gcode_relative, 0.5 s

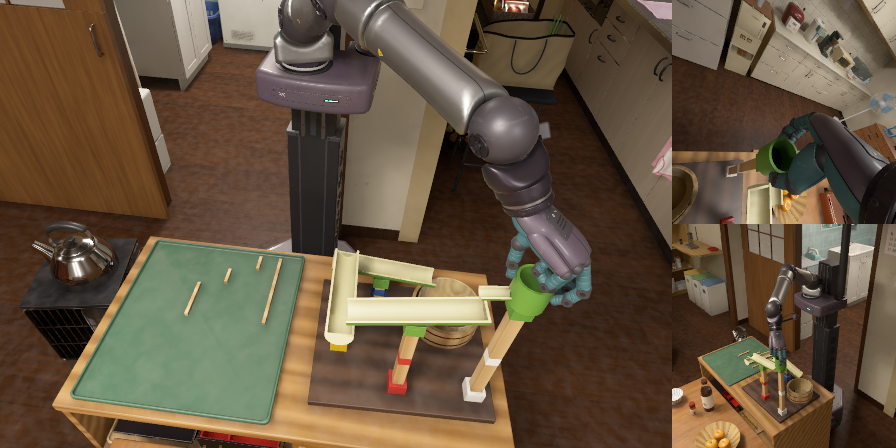R 640 474 375, 1 -2 -100, 42 91 -1, 48, tips 14 14 124, 24 76 125, 6 78 125, -10 43 56, -22 42 51. Base. Camera 1071 245 853, -71 -10 -70, -18 98 4

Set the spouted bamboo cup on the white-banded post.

G91 G1 X-0.6 Y0.8 Z-11.6 A0.2 B0.3 C0.0 S33.4
M100 (thumb) 1.4 0.0 -0.1
